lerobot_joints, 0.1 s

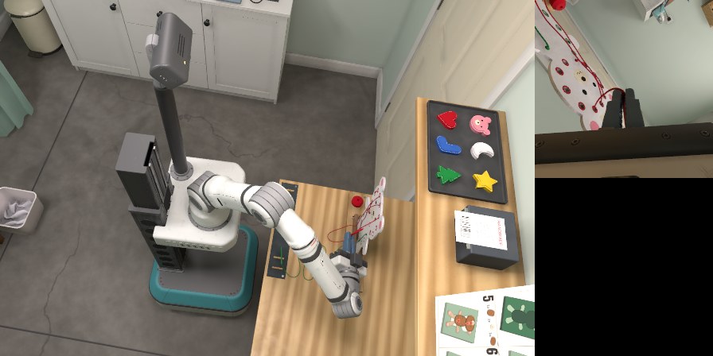R joints 37 35 93 60 109 71, 531 -125 329, 5 98 -17, -88 13 47, 4. Torso joints 474. Base. Camera 239 -630 1615, 1 47 -89, 99 11 7
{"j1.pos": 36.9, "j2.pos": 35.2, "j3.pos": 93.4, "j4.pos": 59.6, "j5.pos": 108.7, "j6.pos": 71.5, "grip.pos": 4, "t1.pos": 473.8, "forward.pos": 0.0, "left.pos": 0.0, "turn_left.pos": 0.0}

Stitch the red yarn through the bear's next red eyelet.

{"j1.pos": 35.9, "j2.pos": 34.6, "j3.pos": 95.3, "j4.pos": 60.5, "j5.pos": 107.2, "j6.pos": 91.1, "grip.pos": 0, "t1.pos": 473.8, "forward.pos": 0.1, "left.pos": 0.0, "turn_left.pos": 0.0}
